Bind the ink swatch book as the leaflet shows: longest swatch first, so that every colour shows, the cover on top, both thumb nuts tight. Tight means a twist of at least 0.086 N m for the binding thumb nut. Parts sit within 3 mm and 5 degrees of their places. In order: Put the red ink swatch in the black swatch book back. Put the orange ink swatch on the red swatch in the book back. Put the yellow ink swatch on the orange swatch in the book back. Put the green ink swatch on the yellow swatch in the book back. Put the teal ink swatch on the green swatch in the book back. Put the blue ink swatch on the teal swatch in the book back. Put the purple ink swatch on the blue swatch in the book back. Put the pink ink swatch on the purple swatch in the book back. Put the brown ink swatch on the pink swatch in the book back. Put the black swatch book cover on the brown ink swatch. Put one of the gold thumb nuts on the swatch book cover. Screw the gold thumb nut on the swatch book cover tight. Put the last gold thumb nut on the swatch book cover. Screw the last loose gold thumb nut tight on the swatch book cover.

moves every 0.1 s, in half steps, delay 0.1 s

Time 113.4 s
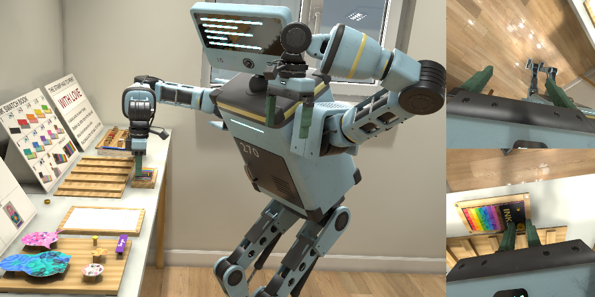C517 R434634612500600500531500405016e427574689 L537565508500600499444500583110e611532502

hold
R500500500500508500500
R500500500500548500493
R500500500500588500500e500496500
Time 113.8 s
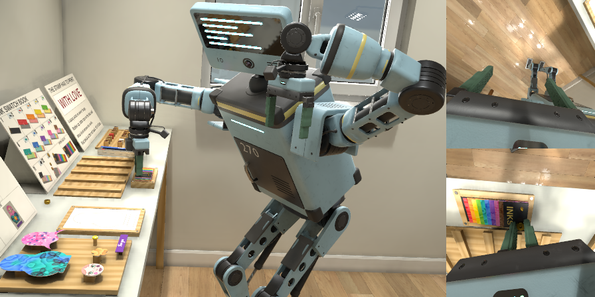C517 R434634612500600500529500404016e427575689 L537565508500600500444500583110e611532502

R500500500500608498500
R500500500500612498500
R500500500500614500500e500496500
R500500500500614500500
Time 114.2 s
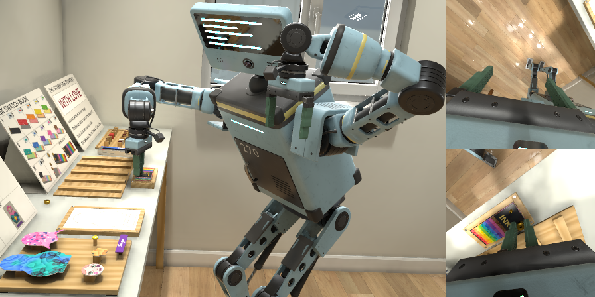C517 R434634612500600500452500412016e427574689 L537565508500600500444500583110e611532502

R500500500500612500500
R500500500500614500500e500498500
R500500500500612500500
R500500500500612498500
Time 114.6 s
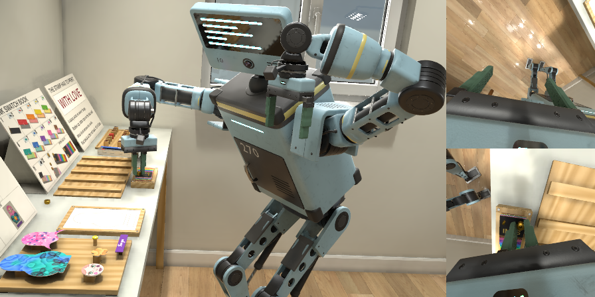C517 R434634612499600500403499477016e427574689 L537565508500600499444500583110e611532502

R500500500500614498500e500494502
R500500500500614500500
R500500500500612500500
R500500500500614500500
